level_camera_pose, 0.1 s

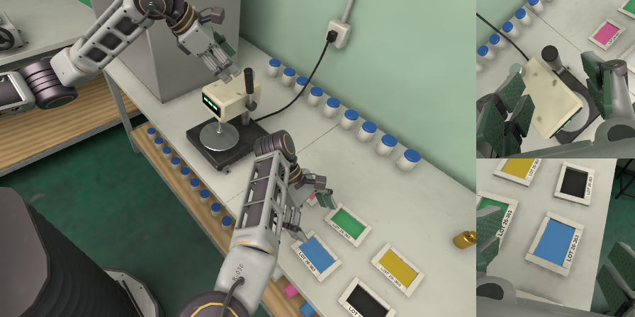R 233 650 303, 53 71 -46, -71 8 -70, 112. L -5 406 620, 62 76 18, 18 8 -98, 68. Camera 778, 4 79 61, 100 -5 0
R558662326553571454429508430112 L499601405562576518518508402068

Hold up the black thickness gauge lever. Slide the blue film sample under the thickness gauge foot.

R559671325544573448422503438112 L500602405560578518519509402068
